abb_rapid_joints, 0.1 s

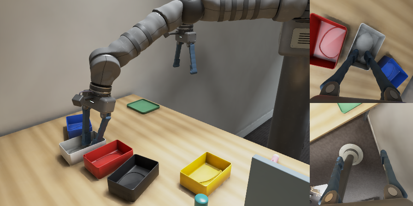R joints 83 -3 -85 81 120 -116 68, 473 136 944, 0 0 -100, 80 -60 0, 124. L joints 91 16 126 53 -97 -54 31, 595 671 824, 17 22 -96, 98 -17 13, 20. Camera 130 1172 1233, 40 -83 -39, -91 -42 -2
T_ROB_R: MoveAbsJ [82.7,-3.1,-84.7,80.6,120.4,-115.8,68.4], vmax, fine, tool0;
T_ROB_R: g_MoveTo 124.0;
T_ROB_L: MoveAbsJ [91.5,15.5,126.4,53.2,-97.4,-54.1,31.5], vmax, fine, tool0;
T_ROB_L: g_MoveTo 19.9;

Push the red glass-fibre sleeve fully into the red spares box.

T_ROB_L: MoveAbsJ [91.4,15.6,126.4,53.0,-97.5,-54.3,31.7], vmax, fine, tool0;
